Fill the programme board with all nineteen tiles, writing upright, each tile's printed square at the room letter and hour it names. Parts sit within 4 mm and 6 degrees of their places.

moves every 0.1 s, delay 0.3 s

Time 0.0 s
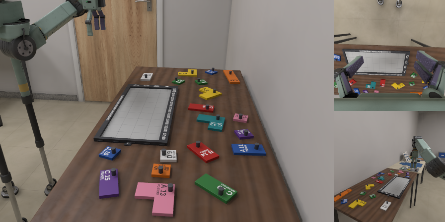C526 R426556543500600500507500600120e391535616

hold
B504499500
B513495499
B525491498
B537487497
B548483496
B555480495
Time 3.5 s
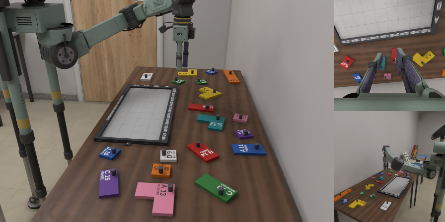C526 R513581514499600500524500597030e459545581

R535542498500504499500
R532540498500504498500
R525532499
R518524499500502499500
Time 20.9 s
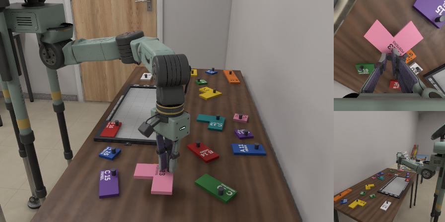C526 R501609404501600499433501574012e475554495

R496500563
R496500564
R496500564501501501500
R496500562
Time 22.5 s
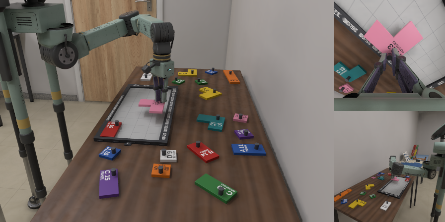C526 R494610507500600499435501576012e454554590

hold
hold
hold
hold
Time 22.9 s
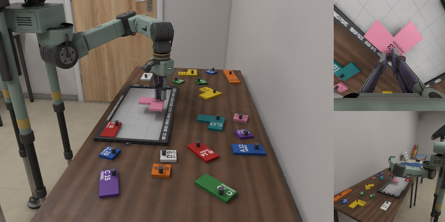C526 R494610510500600500435500576012e453554591

R503501499500501500500
R505502499
R504506499500501500500
R502510500
R500512500
R500512500
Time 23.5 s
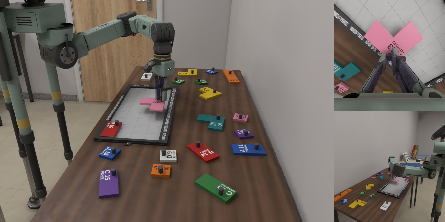C526 R495611510500600500436500577012e454555590

R500511500
R500509500
R502506500
R503504500
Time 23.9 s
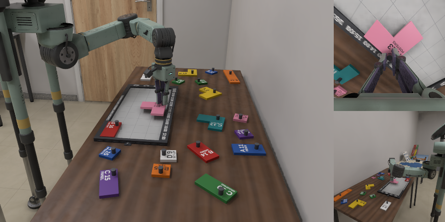C526 R495617510500600500436500577012e454558591

R502503500
R501502500
hold
hold
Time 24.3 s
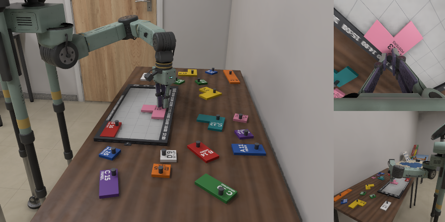C526 R496619510500600500436500577012e455559590

R501501500500500500516
hold
hold
R500500500
hold
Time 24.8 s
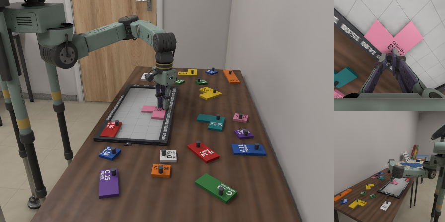C526 R496619510500600500436500577012e455559590

hold
R500499500
R500495500
R500490500
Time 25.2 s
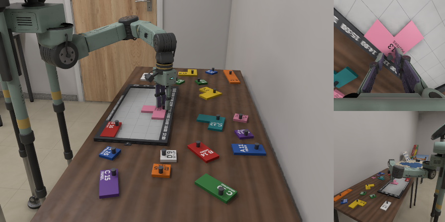C526 R496620510500600500436500577028e455559590

R500486500
R500484502
R504486508500501500500
R509489517500502500500
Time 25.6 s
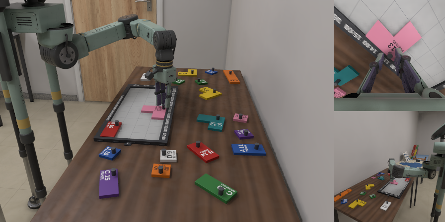C526 R496616510500600500436500577028e454557590

R518493533500504500500
R525495548500506500500
R529498556500507500500
R529499556501508499500
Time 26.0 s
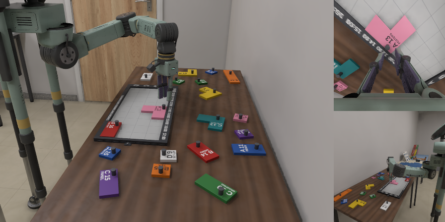C526 R499611515500600500438500579028e452555592

R530500557501508499500
R530501558500507500500
R529501557500507500500
R530500558501507499500
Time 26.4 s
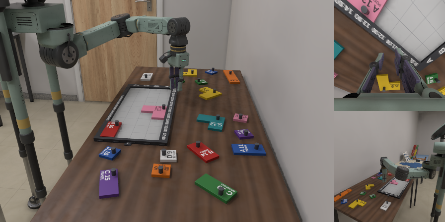C526 R513610543500600500449500586028e443559600

R531501558501507499500
R530503557501507500500
R528505554501507500500
R526506550501507499500
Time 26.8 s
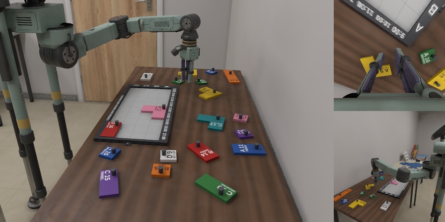C526 R524610565500600499456500590028e442560601

R522506540501505499500
R515505526501503499500
R509503515
R504501506501501499500
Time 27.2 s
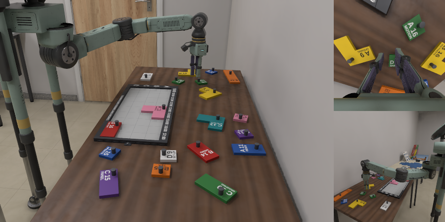C526 R535612588499600499466501594028e446562598

R502500501
hold
hold
hold
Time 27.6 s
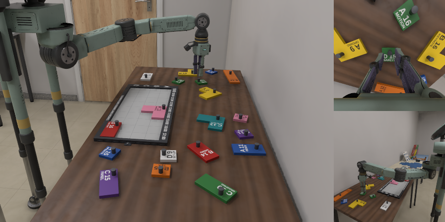C526 R539613594500600499468500595028e449562596

hold
R501505500
R501511500
R501515500
R501514500
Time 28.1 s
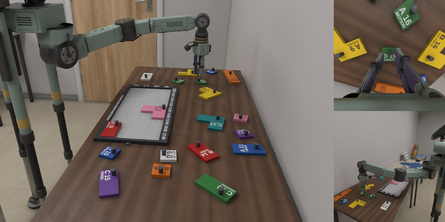C526 R539613594500600500468500595028e449563596

R500512500
R500508500
hold
hold
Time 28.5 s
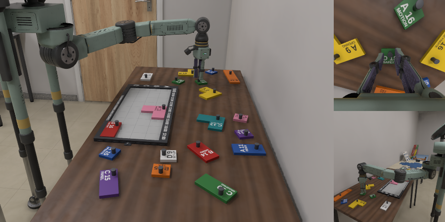C526 R539619594500600500468500595028e449565596

hold
R500500499500500500472
hold
R500500500
hold
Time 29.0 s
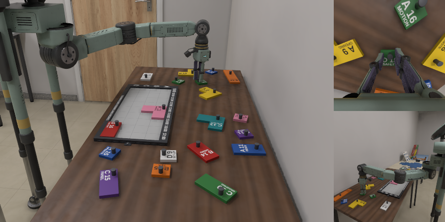C526 R539621593500600500468500595028e449566596

hold
hold
hold
hold
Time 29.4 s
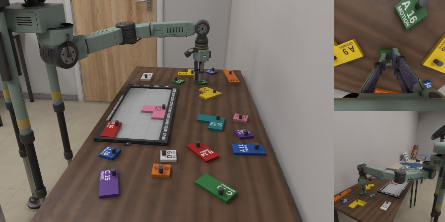C526 R539621593500600500468500595013e449566596

R500497500
R500490500
R500483500
R500479500
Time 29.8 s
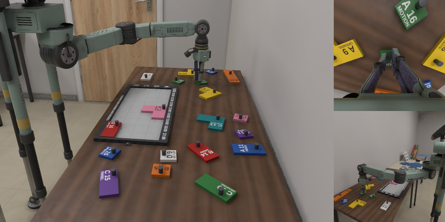C526 R539620593500600500468500595012e449566596

R497480497500498500500
R494483492500494500500
R486488482500487500500
R476492470500478500500
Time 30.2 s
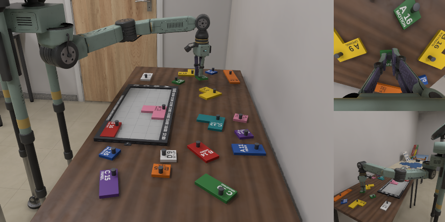C526 R539613593500600500468500595012e449563596

R470496463500472500500
R467499459499469501500
R467500459499470501500e484501510
R466500459499469501500e487501508
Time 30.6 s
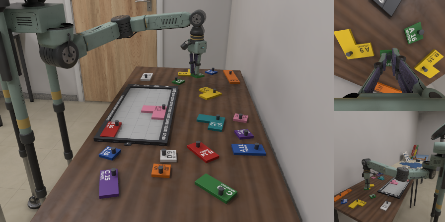C526 R530608581501600501440500580012e442559601

R466501459499469501500e488496506
R467500459499469501500
R467500457499468501500
R467500459499469501500
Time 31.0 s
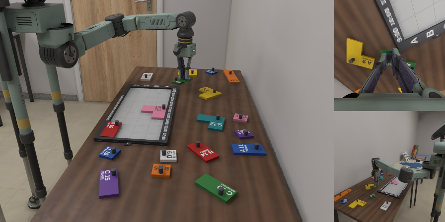C526 R517608566501600501414500550012e436559604

R466501458499469500500
R467501458499469500500
R467500458499469501500
R467500459499469501500
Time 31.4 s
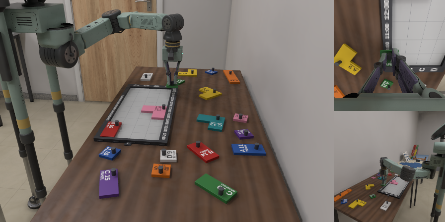C526 R502608548501600501400501505012e433555605

R466500458499468500500
R466500458499468500500
R467500458499469501500e517490485
R467500458499469501500e522498485
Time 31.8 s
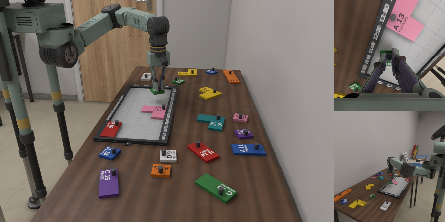C526 R488609530501600501408501460012e434548603

R467501458499469500500e526502482
R467502458500469500500e529500478
R468503460500470501500e531501474
R470504462499471500500e530501472
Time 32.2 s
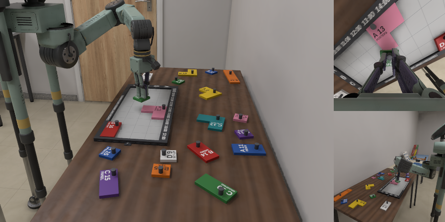C526 R474609511501600501437501422012e441543597

R474505467499475500500e526499473
R480504475499482500500e522505478
R488503484499488501500e516510486
R494502492500494501500e509506494
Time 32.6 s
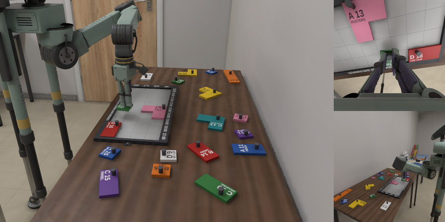C526 R459611493501600501479501402012e456542583

R498501498500498500500e502500497
hold
hold
hold
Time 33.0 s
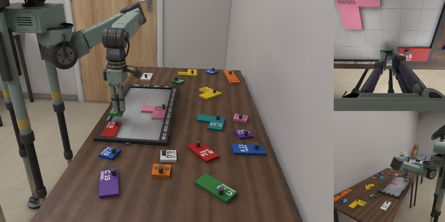C526 R455611488500600501491501400012e461544578

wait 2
R501503500500503500500
R501507500500506500500
R501510500
R500512500
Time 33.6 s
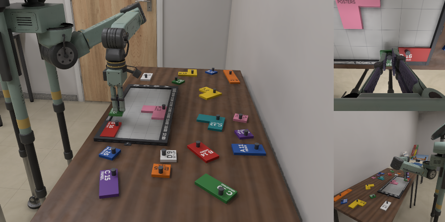C526 R455612489500600500490500400012e461545578

R500511500
R500509500
R498506499
R497504499
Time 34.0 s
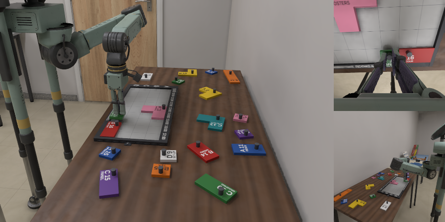C526 R456616489500600501485501401012e462546578

R498502499
R500502500
hold
hold
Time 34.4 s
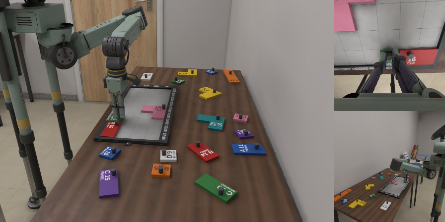C526 R455619488501600500486501401012e462547577

hold
R500500500500500500516
hold
hold
hold
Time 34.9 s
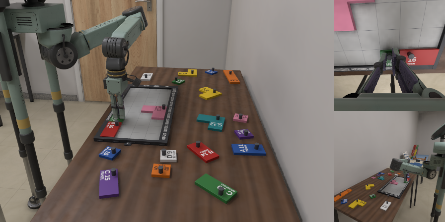C526 R455619488500600500486500401012e463548578

hold
hold
R500497500
R499493500
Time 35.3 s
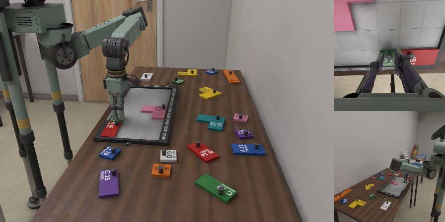C526 R455619488500600500486500401028e463548578

R500489500
R500485500
R500485496500501500500
R501488489500502500500
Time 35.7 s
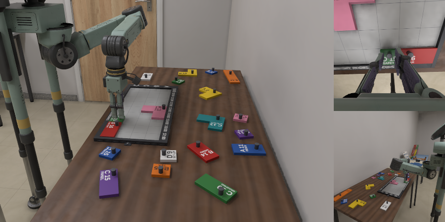C526 R455617488500600500486500401028e462547578

R502492476500504500500e516498475
R502495461500506500500
R502497452500508501500
R502498447500509500500
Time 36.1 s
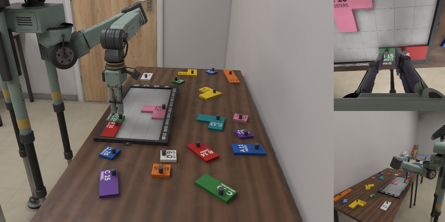C526 R455611485501600500483500401028e462544576

R503500447500508500500
R503502447499508500500
R503504447499509500500
R502506452499508500500
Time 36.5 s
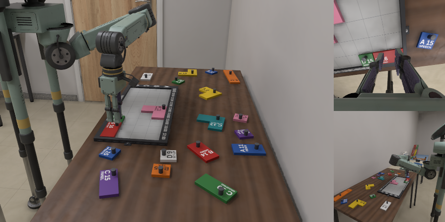C526 R456610461500600501470501404028e475542549

R502506458499507499500e506510459
R502505468499505499500e503508470
R502504480499503500500
R501502491
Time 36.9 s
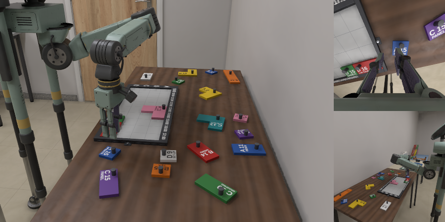C526 R457612442499600501460501408028e478544531

R500501497
hold
R500500500
hold
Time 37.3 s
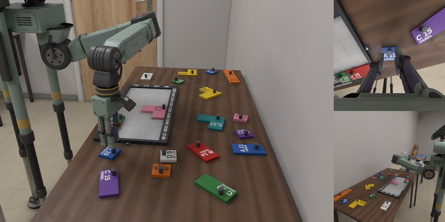C526 R458613434500600500457500410028e479546522

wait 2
R501505501
R501511502
R501514502
R501514501
R501511500
